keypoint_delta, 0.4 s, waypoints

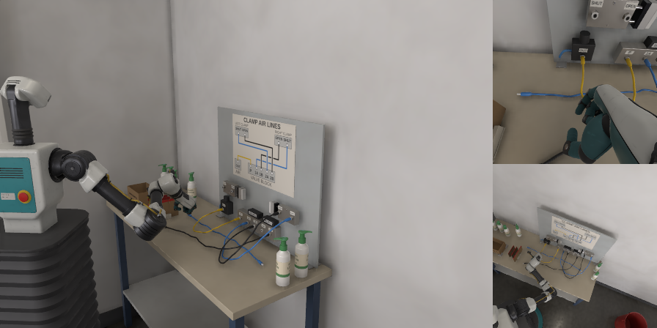R -308 715 1806, -29 87 39, 94 20 26, 14, tips 17 26 107, 17 67 108, 7 43 74, -10 40 66, -21 39 60. Base. Camera 809, 0 26 97, 100 0 0

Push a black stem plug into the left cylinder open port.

R500500499t500500500i500500500m500500500r500500500l500500500 B522516488
